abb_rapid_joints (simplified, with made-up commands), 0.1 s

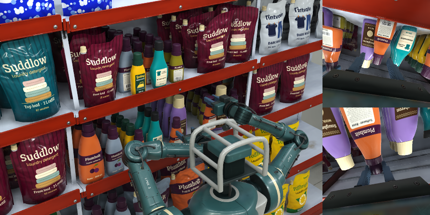R joints 116 72 -67 130 53 -76 59, 455 -286 1258, 100 -3 -5, 3 100 0, 32. L joints 123 -3 -85 110 42 -102 101, 414 -122 1163, 98 -15 -14, 16 99 0, 62. Torso joints 283. Base. Camera -830 854 2121, 73 -50 -47, -56 -83 0
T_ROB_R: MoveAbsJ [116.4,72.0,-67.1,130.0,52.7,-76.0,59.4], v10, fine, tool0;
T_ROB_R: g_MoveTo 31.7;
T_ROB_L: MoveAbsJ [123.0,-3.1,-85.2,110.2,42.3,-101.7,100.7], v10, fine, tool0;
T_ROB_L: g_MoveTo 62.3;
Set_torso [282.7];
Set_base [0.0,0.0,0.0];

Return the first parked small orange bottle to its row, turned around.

T_ROB_R: MoveAbsJ [118.9,74.8,-63.4,134.0,58.9,-78.7,58.8], v300, fine, tool0;
T_ROB_R: g_MoveTo 0.0;
T_ROB_L: MoveAbsJ [122.9,-3.0,-85.2,110.2,42.1,-101.5,100.6], v20, fine, tool0;
Set_base [0.1,-0.1,0.0];
